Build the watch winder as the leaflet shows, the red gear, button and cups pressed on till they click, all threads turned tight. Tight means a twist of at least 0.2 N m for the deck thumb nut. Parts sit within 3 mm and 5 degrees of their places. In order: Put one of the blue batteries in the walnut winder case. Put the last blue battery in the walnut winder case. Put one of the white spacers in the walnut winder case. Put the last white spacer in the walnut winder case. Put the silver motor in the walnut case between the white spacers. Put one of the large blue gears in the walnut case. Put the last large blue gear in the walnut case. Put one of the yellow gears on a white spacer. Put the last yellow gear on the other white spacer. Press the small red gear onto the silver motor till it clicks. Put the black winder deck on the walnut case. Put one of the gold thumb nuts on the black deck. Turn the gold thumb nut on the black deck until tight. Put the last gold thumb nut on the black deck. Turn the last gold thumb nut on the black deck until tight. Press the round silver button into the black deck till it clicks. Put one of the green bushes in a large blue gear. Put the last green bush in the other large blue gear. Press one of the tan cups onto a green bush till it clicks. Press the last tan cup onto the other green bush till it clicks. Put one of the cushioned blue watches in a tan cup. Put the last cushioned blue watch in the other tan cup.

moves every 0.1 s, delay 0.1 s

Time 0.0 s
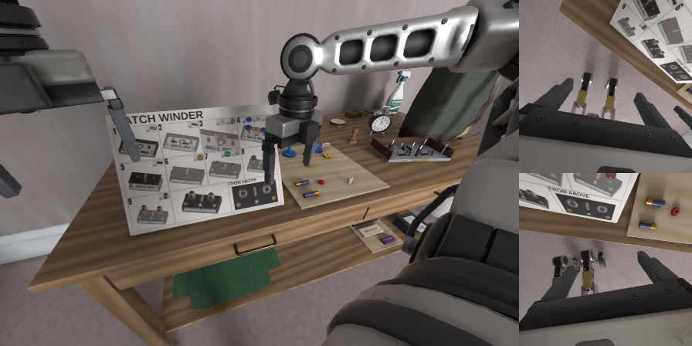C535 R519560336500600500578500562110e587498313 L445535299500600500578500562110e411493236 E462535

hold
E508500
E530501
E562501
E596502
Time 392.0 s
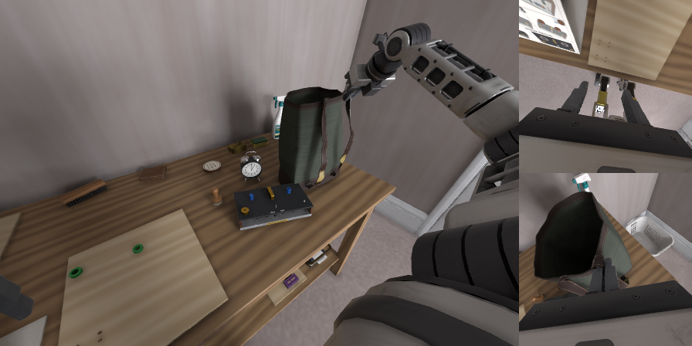C536 R574540410487569571598500518002e604533309 L424567265500600500580500560061e385512204 E464536

hold
hold
hold
hold
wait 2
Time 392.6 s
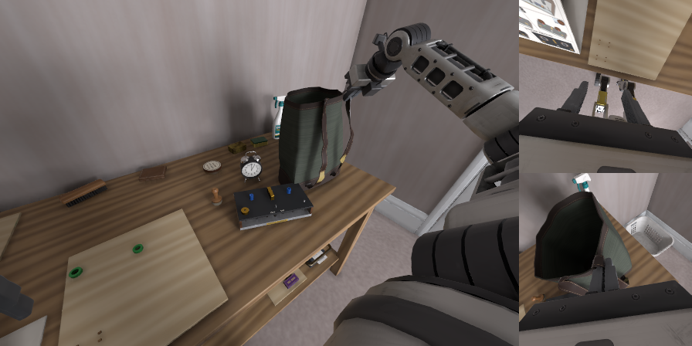C536 R574540410487569571598500518002e604533309 L424567265500600500580500560061e385512204 E464536

hold
hold
hold
R501492499
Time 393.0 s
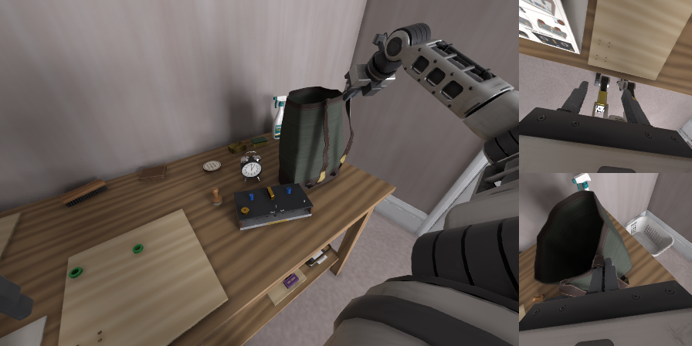C536 R574540410487569571598500518002e604533309 L424567265500600500580500560061e385512204 E464536

R502490499
R502488498
R503487498
R503486498
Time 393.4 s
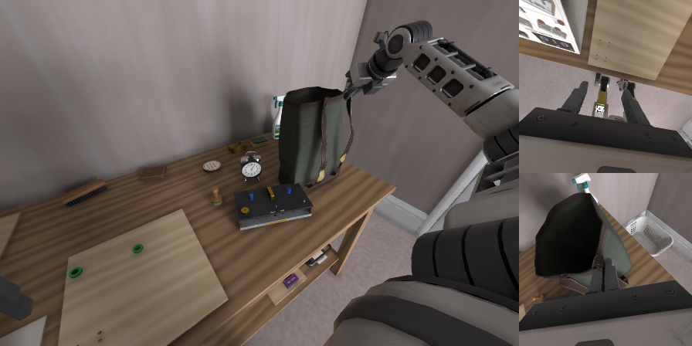C537 R574540410488569571598499518002e604533309 L424567265500600500580500560061e385512204 E464536

R503485498502500502500
hold
hold
hold
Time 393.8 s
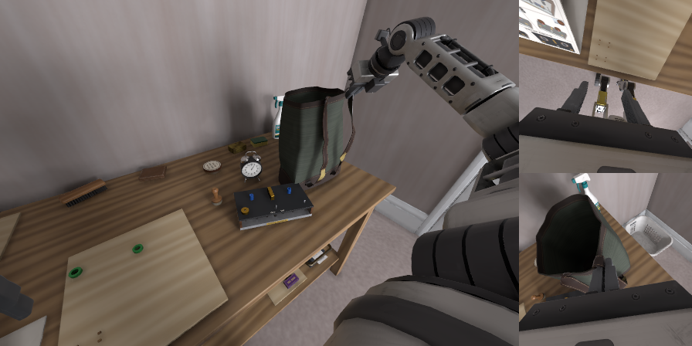C537 R575539410488570570598499518002e603532310 L424567265500600500580500560061e385512204 E464536

hold
hold
hold
hold
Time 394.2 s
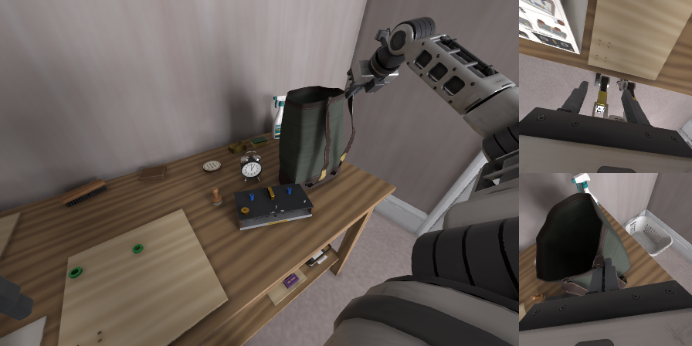C537 R575539410488570570598499518002e603532310 L424567265500600500580500560061e385512204 E464536

hold
hold
hold
hold
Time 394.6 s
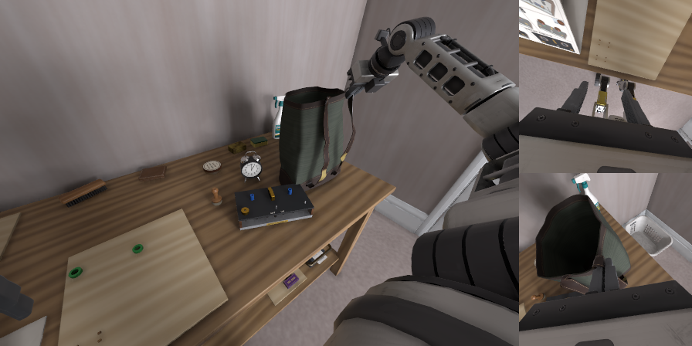C537 R575539410488570570598499518002e603532310 L424567265500600500580500560061e385512204 E464536

hold
hold
hold
hold
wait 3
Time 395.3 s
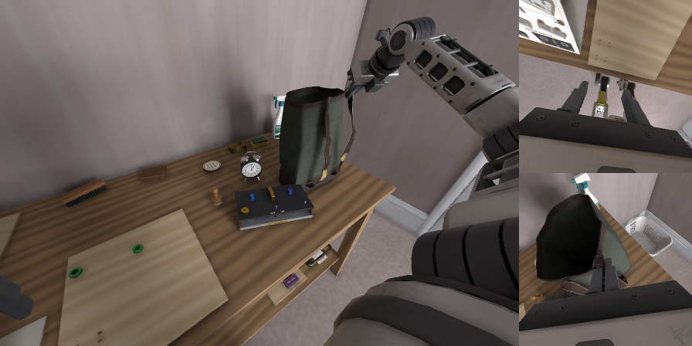C537 R575539410488570570598499518002e603532310 L424567265500600500580500560061e385512204 E464536

hold
R501486498
R502484498
R502483498
R502482498
R502482498
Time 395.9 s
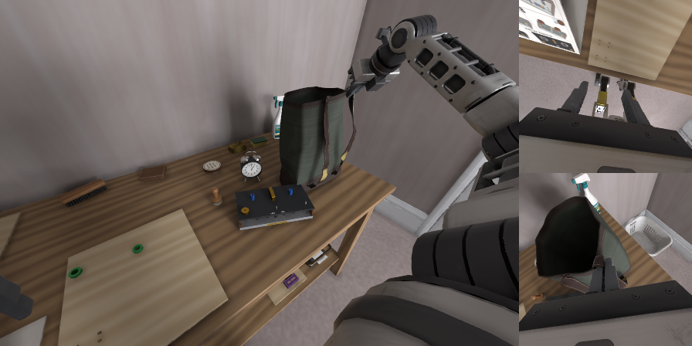C537 R575538410488570570598499518002e603532310 L424567265500600500580500560061e385512204 E464536

R503479497
hold
R501483497
hold
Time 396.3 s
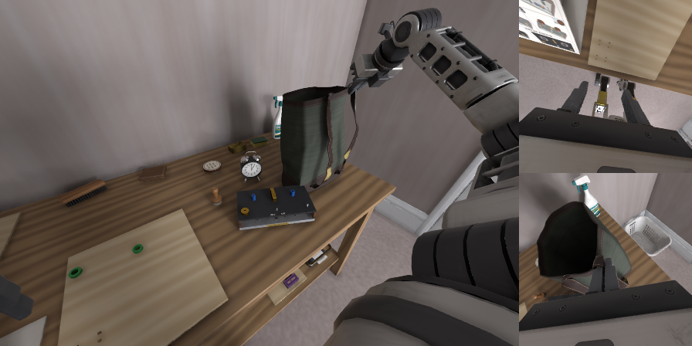C537 R576535409488570570598499518002e603531310 L424567265500600500580500560061e385512204 E464536

hold
hold
R501486498
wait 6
R500488498
R500490498
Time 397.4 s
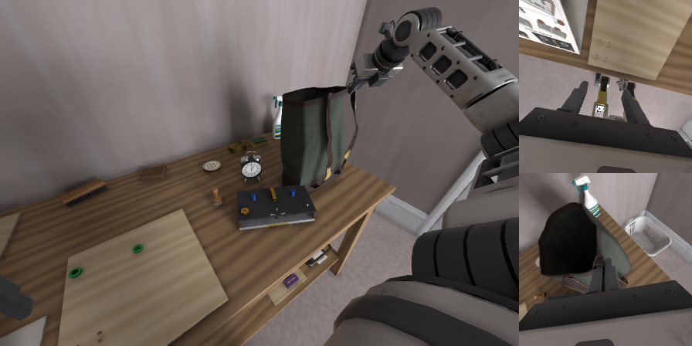C537 R576535409488570570598499518002e603531310 L424567265500600500580500560061e385512204 E464536

R500492498
R499493498
R499493498
R499493498
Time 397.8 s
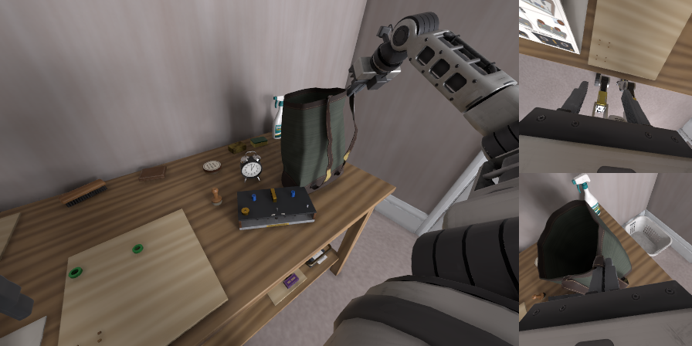C537 R575537409488570570598499518002e603532310 L424567265500600500580500560061e385512204 E464536

R499493498
R498494498
R499495498
R499496498
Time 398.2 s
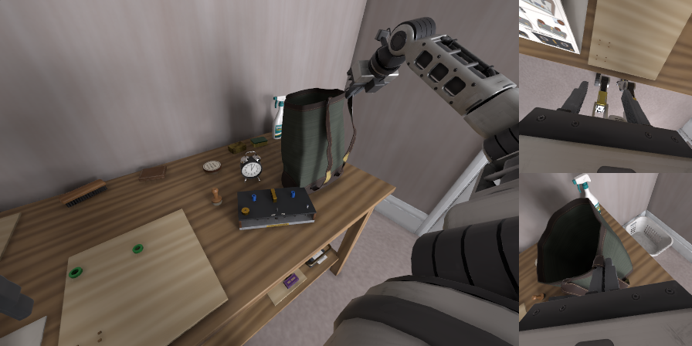C536 R574539409487569571598499518002e604533310 L424567265500600500580500560061e385512204 E464536

R499498499
R498499499
R496498502501498501500
R493496505501496501500
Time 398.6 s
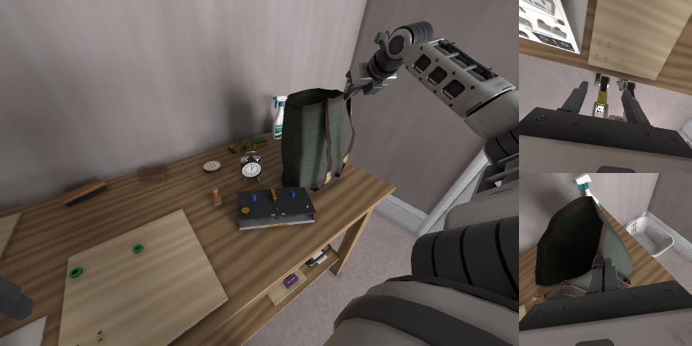C536 R574540410487569571598500518002e604533309 L424567265500600500580500560061e385512204 E464536

R490496508501495501500
R489500511501494501500
R488500511501494501500
R489498510501494501500
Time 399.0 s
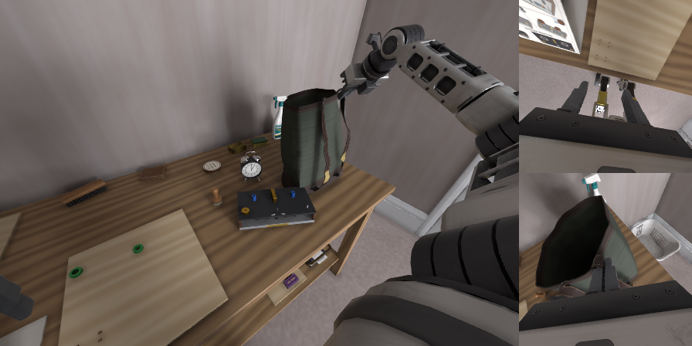C536 R570540414481568570596500526002e602531312 L424567265500600500580500560061e385512204 E464536

R488497510501493501500
R488497510501493500500
R489497510501494500500
R489498510501494501500
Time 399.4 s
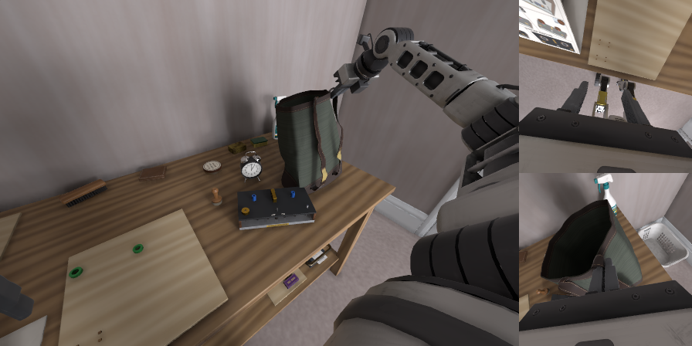C536 R564540419474568569593499536002e598529316 L424567265500600500580500560061e385512204 E464536

R488498510501493501500
R488497510501493501500
R489497510500494501500
R489497509500494501500
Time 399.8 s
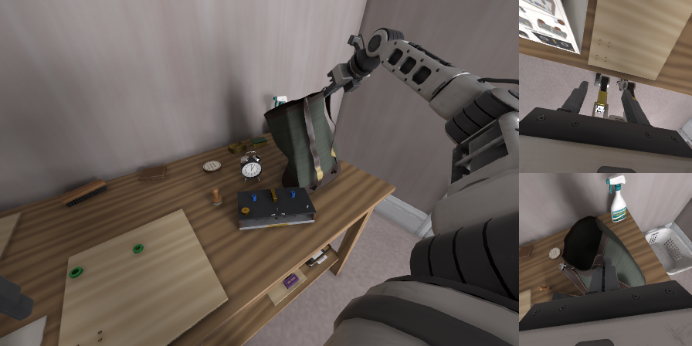C536 R559541423467567566590500545002e593527320 L424567265500600500580500560061e385512204 E464536

R490496508501495501500
R491496507501496501500
R495496504501497501500
hold
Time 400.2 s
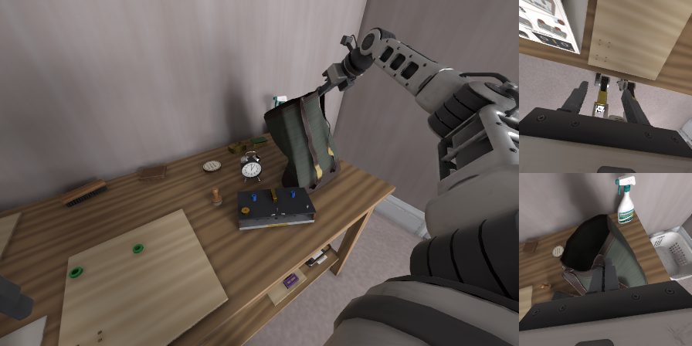C536 R555541427463568564586499551002e588526324 L424567265500600500580500560061e385512204 E464536

R500495499
hold
hold
hold
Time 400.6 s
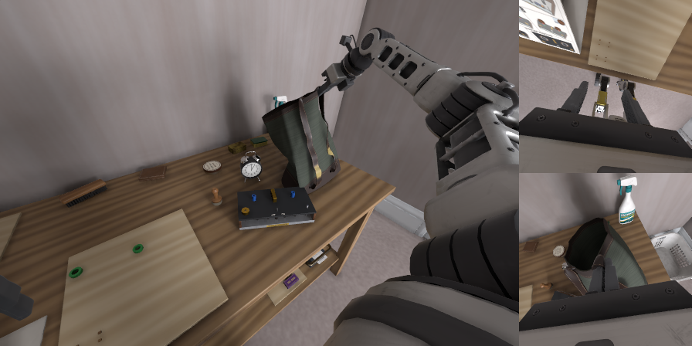C536 R555541427462567564586499552002e587525324 L424567265500600500580500560061e385512204 E464536

hold
hold
hold
hold
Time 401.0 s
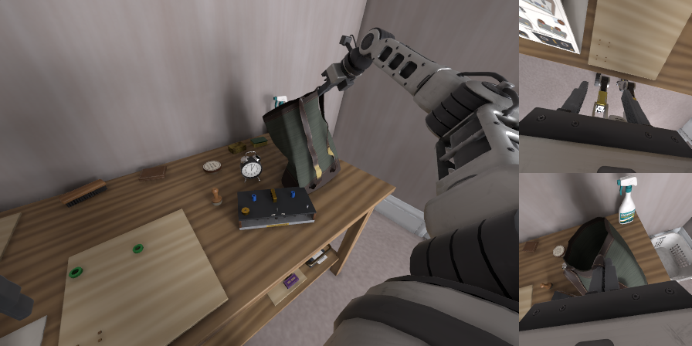C536 R555541427462567564586499552002e587525324 L424567265500600500580500560061e385512204 E464536

hold
hold
hold
hold
hold
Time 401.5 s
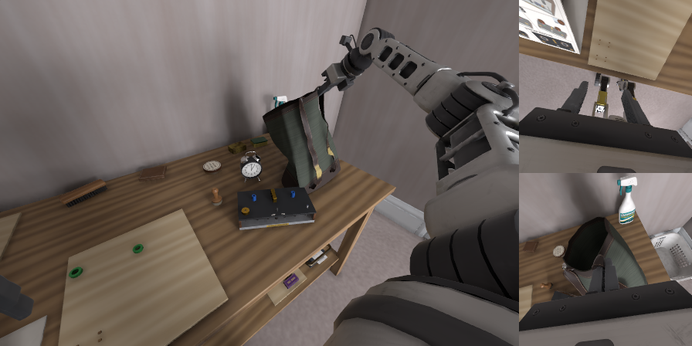C536 R555541427462567564586499552002e587525324 L424567265500600500580500560061e385512204 E464536

hold
hold
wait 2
R503498500
R507500500500501501500
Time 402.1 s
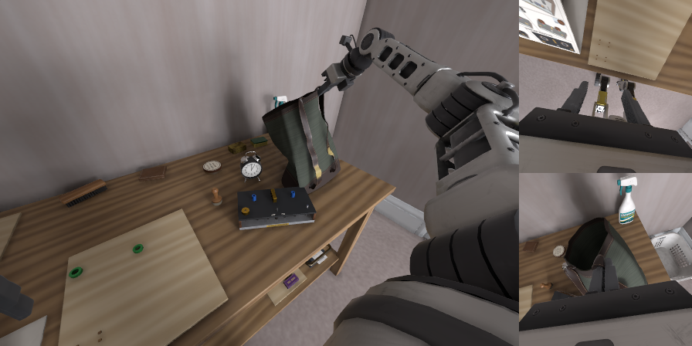C536 R555541427462567564586499552002e587525324 L424567265500600500580500560061e385512204 E464536

R509502501500502501500
R509503501
R509504501500502501500
R510505501
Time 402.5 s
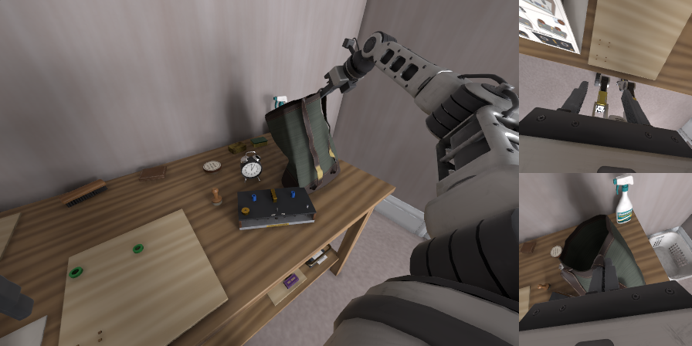C536 R559543428463567564587499550002e587526324 L424567265500600500580500560061e385512204 E464536

R510505501500502501500
R509505501
R508506502500501500500
R508506502500501500500
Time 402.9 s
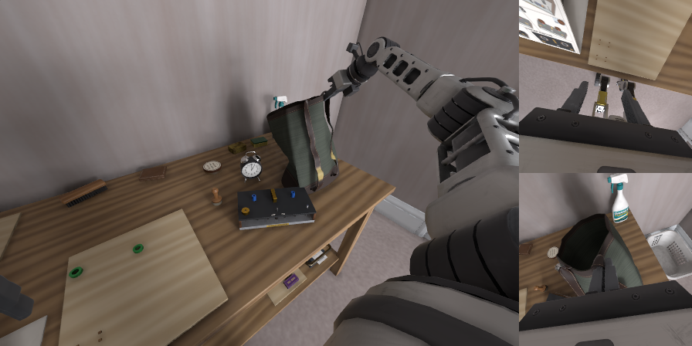C536 R562545429464567565588500548002e588527324 L424567265500600500580500560061e385512204 E464536

R509506502500502500500
R509506501
R509506501500501500500
R507505501500501500500
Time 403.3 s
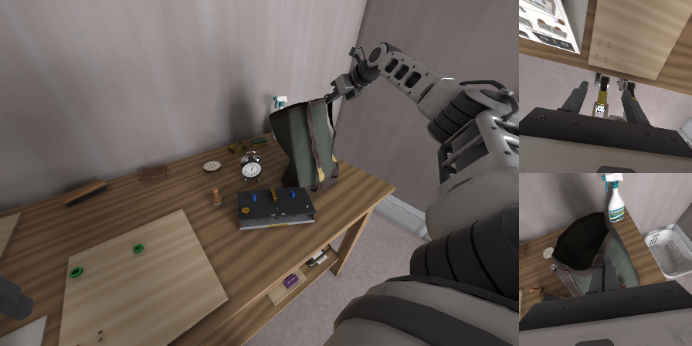C536 R566548430466567566589500546002e589528324 L424567265500600500580500560061e385512205 E464536

R505503501
hold
hold
hold
hold
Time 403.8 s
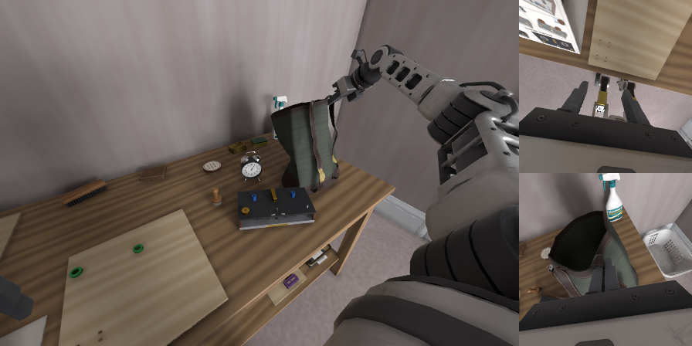C536 R568549430466567566589500545002e589528324 L424567265500600500580500560061e385512205 E464536

hold
hold
hold
hold
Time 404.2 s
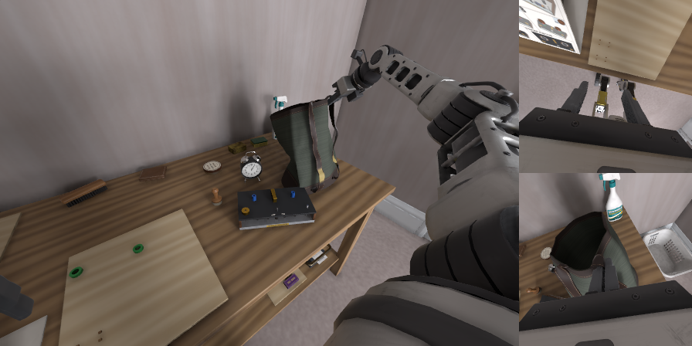C536 R568549430466567566589500545002e589528324 L424567265500600500580500560061e385512205 E464536

hold
R502500497
R504500495
R506499493
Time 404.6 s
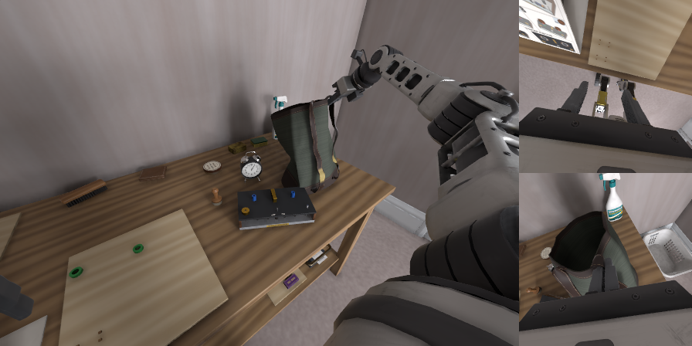C536 R568549430467567566589500545002e589528323 L424567265500600500580500560061e385512204 E464536

R505499493
R505500493500500501500
R505500493
R506501493
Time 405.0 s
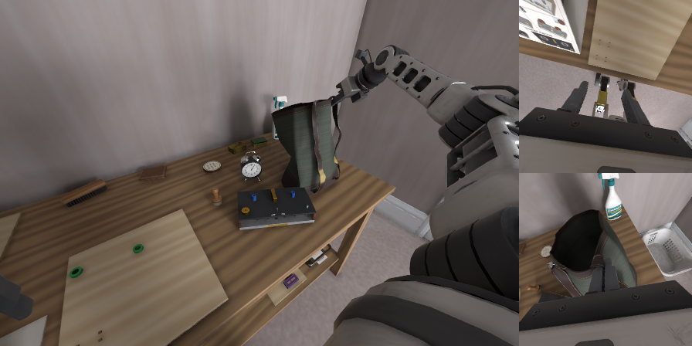C536 R570549427466567566589500545002e593529321 L424567265500600500580500560061e385512205 E464536

R505501494
R505500494
R504500494
R503500496500501500500
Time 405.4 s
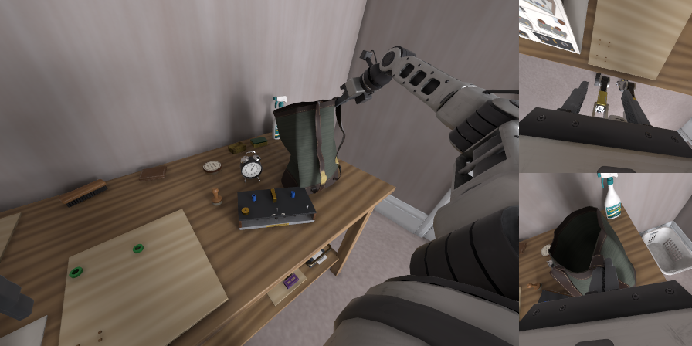C536 R572549424466567566589500545002e596530318 L424567265500600500580500560061e385512205 E464536

hold
hold
hold
hold
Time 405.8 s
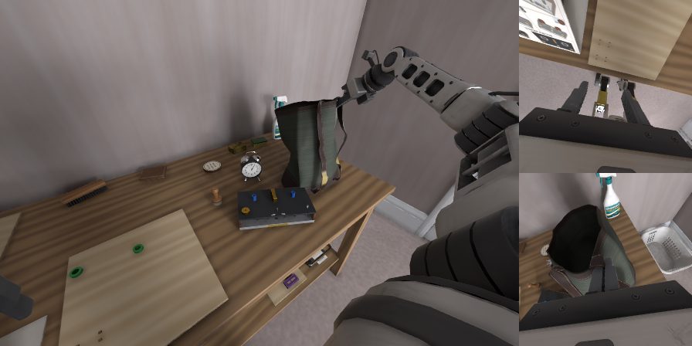C536 R573549423467567567590500544002e597531317 L424567265500600500580500560061e385512205 E464536

hold
hold
hold
hold
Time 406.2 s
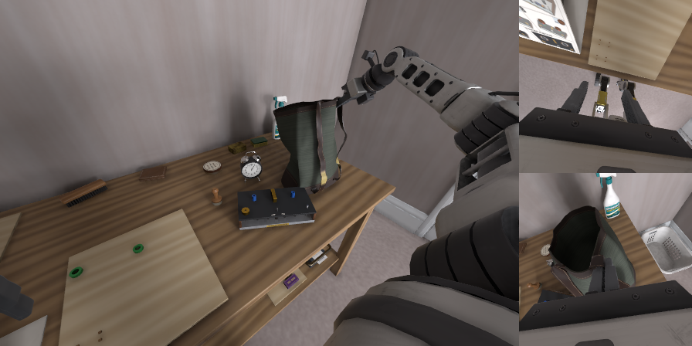C536 R573549423467567567590500544002e597531317 L424567265500600500580500560061e385512205 E464536

hold
R501500500500500500540
hold
hold
hold
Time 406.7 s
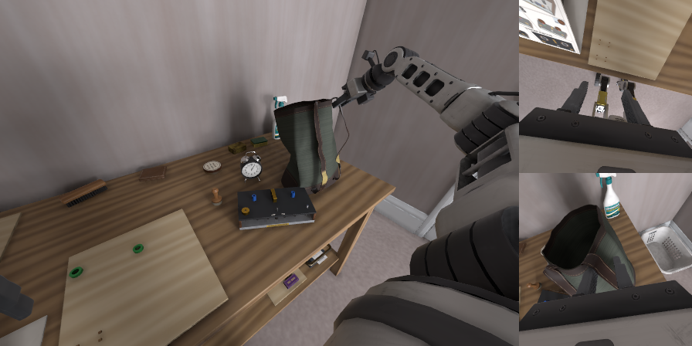C536 R573549423467567567590500544042e597531317 L424567265500600500580500560061e385512205 E464536

hold
hold
hold
hold
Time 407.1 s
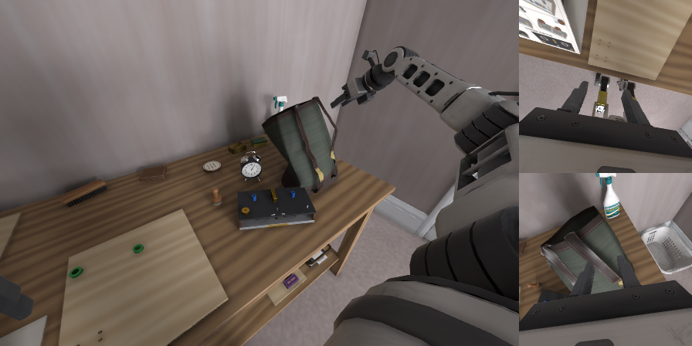C536 R573549423467567567590500544042e597531317 L424567265500600500580500560061e385512205 E464536

hold
hold
hold
hold
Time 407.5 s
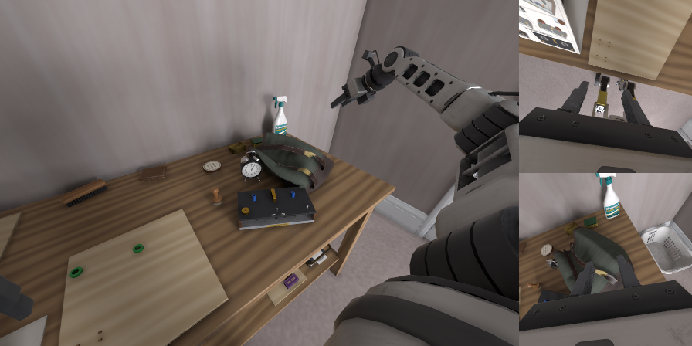C536 R573549423467567567590500544042e597531317 L424567265500600500580500560061e385512205 E464536

hold
hold
hold
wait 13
R495500493498499499500
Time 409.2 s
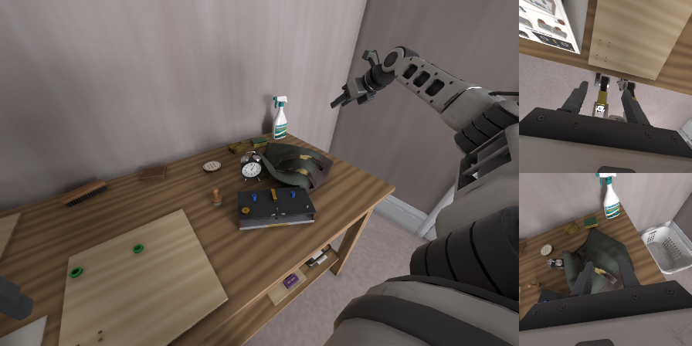C536 R573549423467567567590500544042e597531317 L424567265500600500580500560061e385512205 E464536

R490501484497499498500
R483501472495499497500
R476502461492498496500
R472502455491497495500
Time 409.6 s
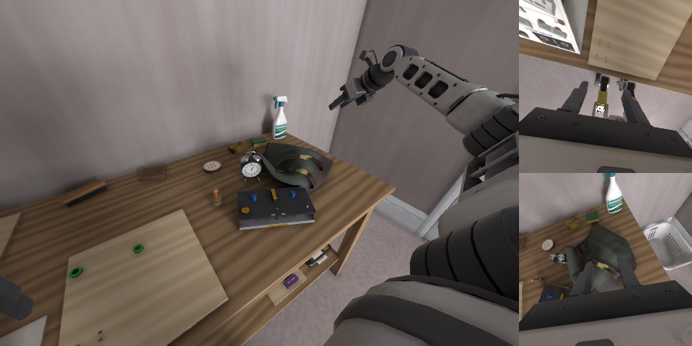C536 R569550417468570563589500545042e600532314 L424567265500600500580500560061e385512205 E464536

R471502453491497495500
R470503453490497495500
R469504453490497495500
R468505453490497495500
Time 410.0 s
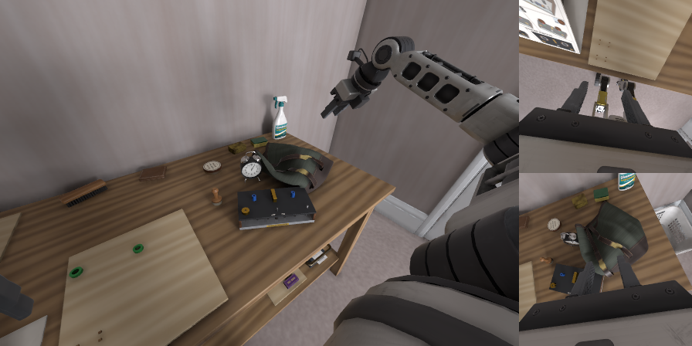C536 R557551397471580553587499549042e604533309 L424567265500600500580500560061e385512205 E464536

R468505454490498495497
R467506455491498495497
R466506455491498495500
R465507456491498495500
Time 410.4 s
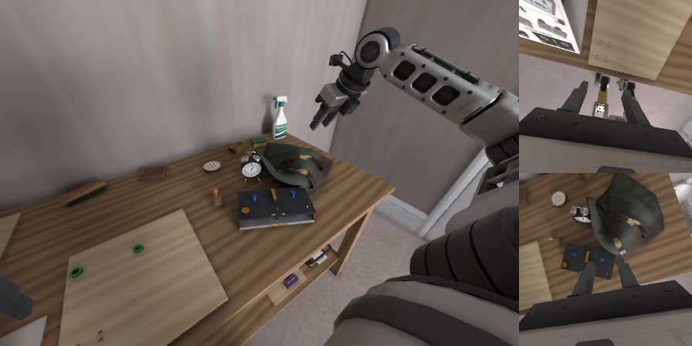C536 R543553377476588541586499551039e604533309 L424567265500600500580500560061e385512205 E464536

R465507457491498495500
R465508457491498495500e485489515 Le500501500
R465508458492498495500
R464507457492498495500
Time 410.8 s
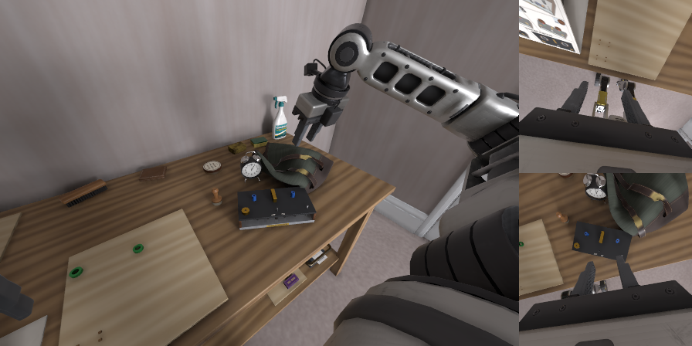C536 R529556359482594529584499554039e599530315 L424567265500600500580500559061e385512205 E464536

R464508457491498495500
R464508458491498495500
R464508458492498495500
R465507458492498495500
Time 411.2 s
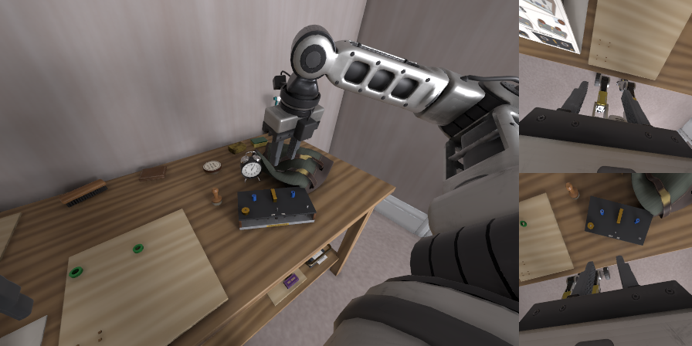C536 R513559341490598518583499556039e588524323 L424567265500600500580500560061e385512205 E464536

R465507458492498495500e460484518
R466507460492498496500e457485515
R468506463492498496500e458487512
R477504472494499497500
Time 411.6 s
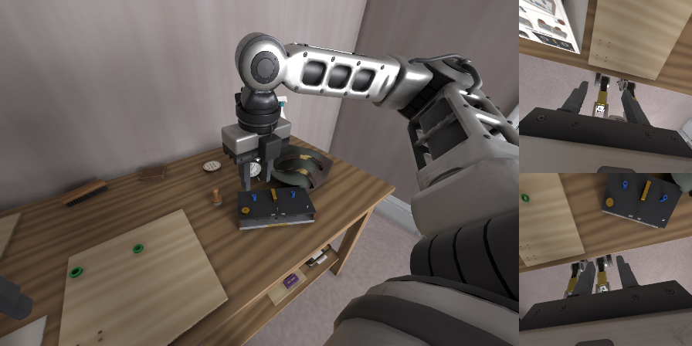C536 R498562323497600506581499558039e571518331 L424567265500600500580500560061e385512205 E464536

R485503483496500498500
R493501492
R497501497
R499500499
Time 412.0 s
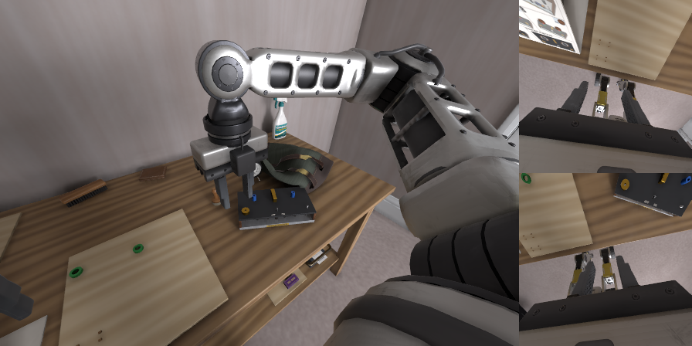C536 R491563314501600500581499559039e560515334 L424567265500600500580500560061e385512205 E464536

hold
hold
R500500500 B500500501
B500500506
B500500512
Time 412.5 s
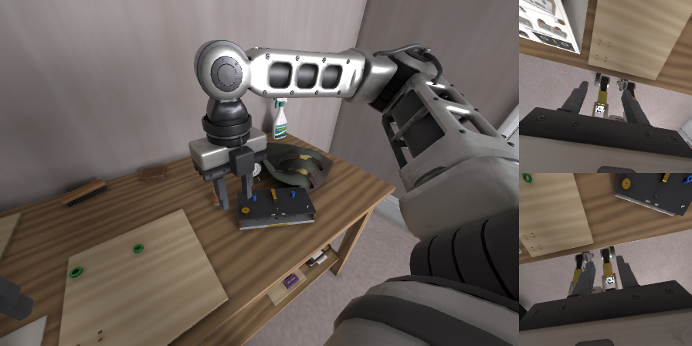C536 R491563314500600500581500559039e560515334 L424567265500600500580500560061e385512205 E464536

B500500519
B500500525
R500500500500499500500 B500500531
B500500537
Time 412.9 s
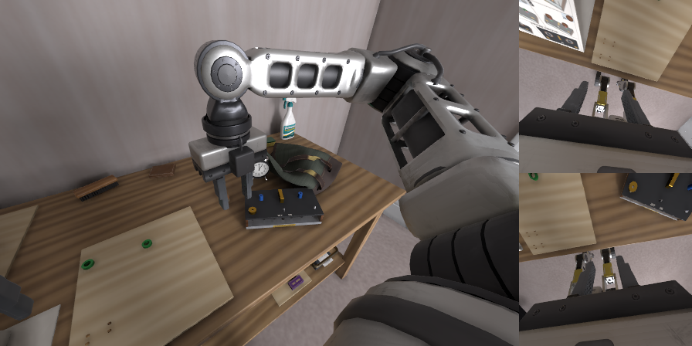C536 R491563314500600500581500559039e560515334 L424567265500600500580500560061e385512205 E464536

R499500500 B500500543
L499500499 B500500549
B500500554
B500500559
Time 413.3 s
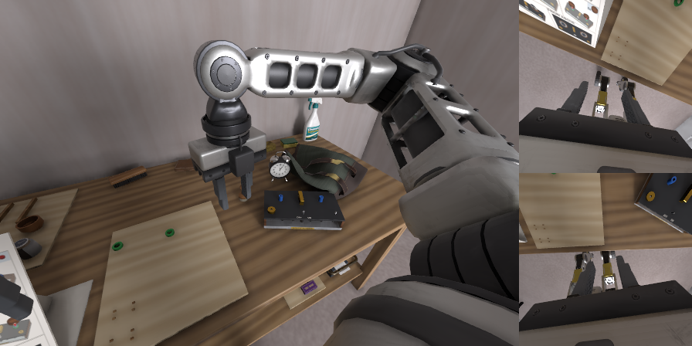C536 R491563314500600500580500560039e559515334 L424567265500600500580500560061e385512204 E464536

B500500563
B500500567
B500500571
B500500575
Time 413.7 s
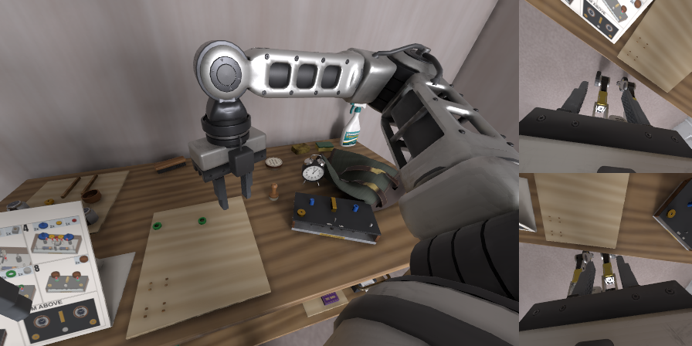C536 R491563314500600500580500560039e559515334 L424567265500600500580500560061e385512204 E464536

B500500578
B500500580
R499500499 B500500582
B500500584
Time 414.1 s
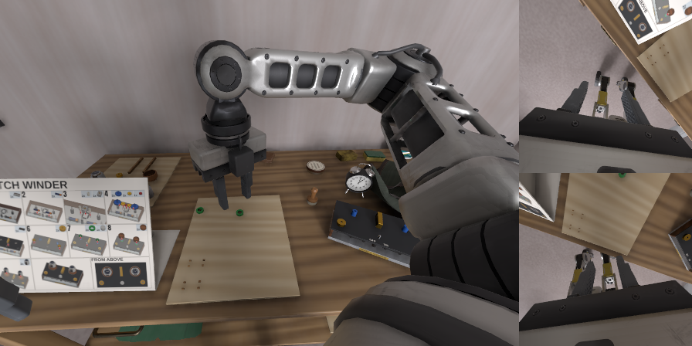C536 R491563314501600500580500560039e559515334 L424567265500600500580500560061e385512204 E464536

B500500585
B500500586
B500500586
B500500585
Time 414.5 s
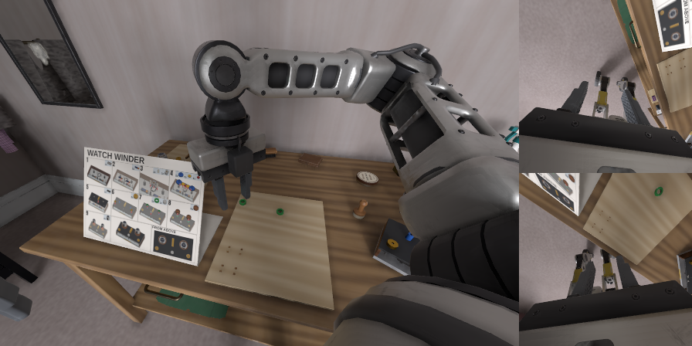C536 R490563314501600500580500560039e559515334 L424567265500600500580500560061e385512204 E464536

B500500584
B500500584
B500500582
B500500579
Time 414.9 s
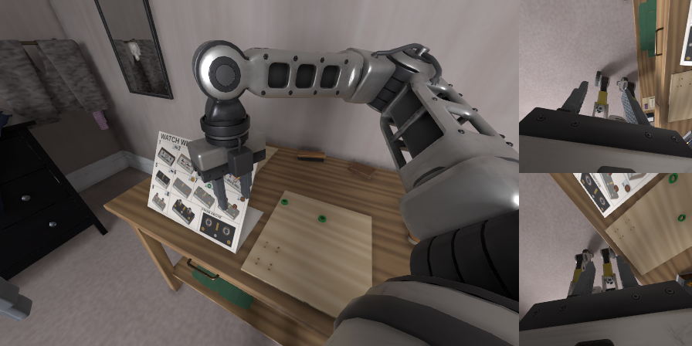C536 R490563314501600500580500560039e559515334 L424567265500600500580500560061e385512204 E464536

B500500576
B500500574
R501500500 B500500570
B500500566
